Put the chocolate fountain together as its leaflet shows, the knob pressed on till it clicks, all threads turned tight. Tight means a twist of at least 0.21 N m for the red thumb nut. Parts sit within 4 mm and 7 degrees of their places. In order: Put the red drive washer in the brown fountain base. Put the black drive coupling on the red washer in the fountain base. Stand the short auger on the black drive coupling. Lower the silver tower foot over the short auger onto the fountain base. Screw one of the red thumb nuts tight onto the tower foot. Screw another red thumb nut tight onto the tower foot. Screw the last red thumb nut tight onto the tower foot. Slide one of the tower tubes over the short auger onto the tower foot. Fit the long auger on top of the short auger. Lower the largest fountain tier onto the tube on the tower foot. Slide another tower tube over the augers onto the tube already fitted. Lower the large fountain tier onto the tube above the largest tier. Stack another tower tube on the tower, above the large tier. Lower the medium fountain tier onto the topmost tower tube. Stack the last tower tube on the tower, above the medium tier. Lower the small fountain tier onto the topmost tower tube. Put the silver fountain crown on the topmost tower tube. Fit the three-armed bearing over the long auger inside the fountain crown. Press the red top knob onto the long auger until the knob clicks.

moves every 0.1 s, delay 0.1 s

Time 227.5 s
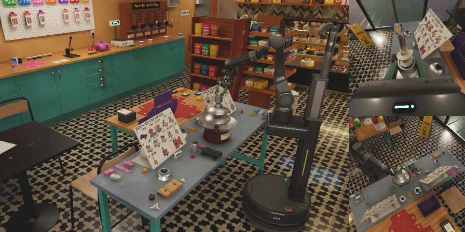C524 R581683754450557435420500560046e677586769

R501513500
R501512500
R501510500
R501505500
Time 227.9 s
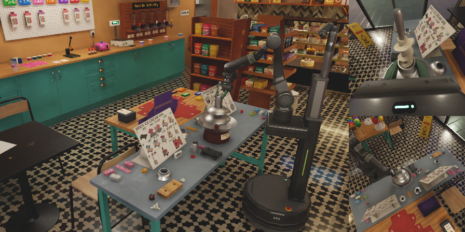C524 R581688754450557435420500560046e673588770

hold
hold
R501501500501500500517
hold
hold
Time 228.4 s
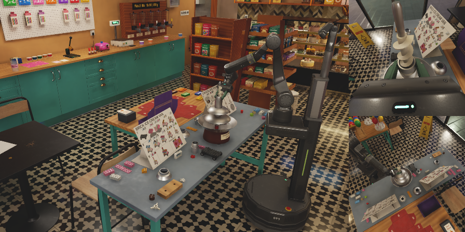C524 R581689754450557435420500560059e673588770

hold
R501499500500500500500
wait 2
R504496504
R509492510
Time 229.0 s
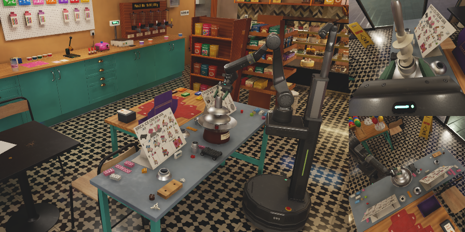C524 R581689754450557435420500560063e673588771

R516486519
R519481528500500500519
R514482537500498500500
R503487542500496500500
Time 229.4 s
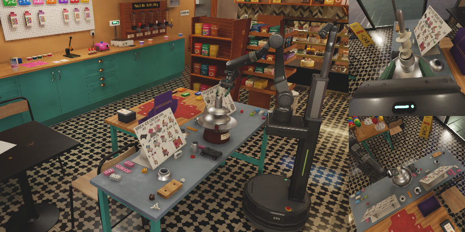C524 R586683762450557435420500560063e679586771

R479501535500494500500
R458515522500492500500
R448526509500492499500
R448529500500494500500
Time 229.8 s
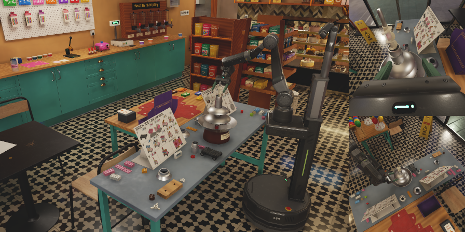C524 R576684778458557430414500552082e661594782

R450531495500495501500
R451534493500496501500
R453537492501496500500
R455539491501497500500
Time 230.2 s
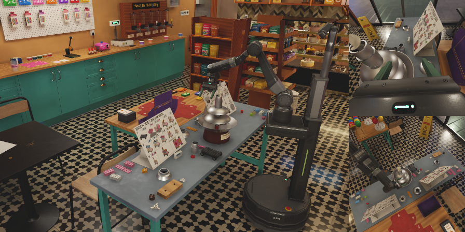C524 R553699776464557427410500544082e639609786

R457541492500498501500
R459543493500498501500
R462546496500498501500
R465549498500498501500
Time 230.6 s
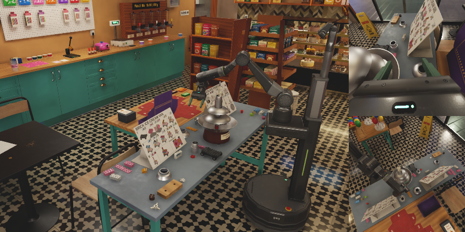C524 R536716774467558425409500540082e625624787

R468551501
R473552504500500500500
R479548507
R485541508500500501500
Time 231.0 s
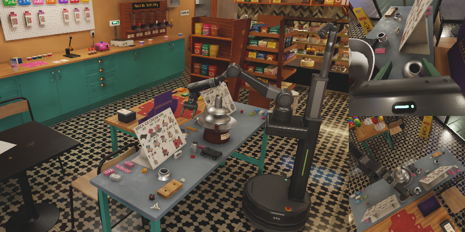C524 R521741775470558424407501538082e609654790

R490528507
R495517504
R498507502
hold
